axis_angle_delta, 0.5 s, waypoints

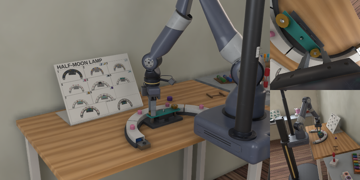R 369 211 66, 0 0 -100, -91 42 0, 38. Base. Camera -697 984 612, 80 -51 -32, -55 -84 -1

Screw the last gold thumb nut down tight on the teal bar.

position: -0.1 -0.1 0.0; rotation: 0.00 0.00 1.00 61.6
base: 0.0 0.0 0.0
